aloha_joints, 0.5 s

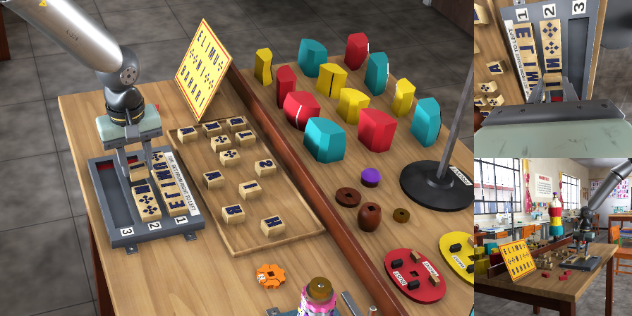R joints -35 24 -14 118 6 33 108, 466 174 847, 10 0 -99, -99 -1 -10, 35. Torso joints 447. Base. Camera 277 -789 1643, 30 73 -62, 94 -34 5
[-0.611, 0.425, -0.237, 2.061, 0.097, 0.575, 1.880, 0.32, 0.447, 0.000, 0.000, 0.000]

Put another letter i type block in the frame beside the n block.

[-0.579, 0.483, -0.212, 2.060, 0.130, 0.544, 1.855, 0.23, 0.447, 0.000, 0.000, 0.000]
